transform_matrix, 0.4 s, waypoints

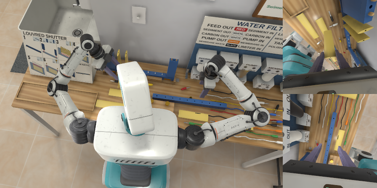R 360 -330 987, 0 0 -100, -100 4 0, 70. L 409 125 1019, -13 -52 -84, 94 -34 6, 49. Base. Camera -210 -33 2106, 42 2 -91, 7 -100 0
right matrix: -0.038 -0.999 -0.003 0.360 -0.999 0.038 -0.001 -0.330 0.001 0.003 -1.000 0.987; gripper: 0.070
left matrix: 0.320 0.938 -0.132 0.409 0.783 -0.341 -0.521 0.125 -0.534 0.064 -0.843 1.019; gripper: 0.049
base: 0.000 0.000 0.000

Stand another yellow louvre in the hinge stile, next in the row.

right matrix: -0.038 -0.999 -0.003 0.360 -0.999 0.038 0.001 -0.330 -0.001 0.003 -1.000 0.987
left matrix: 0.092 0.992 -0.085 0.496 0.737 -0.126 -0.664 0.074 -0.670 -0.002 -0.743 1.020; gripper: 0.038
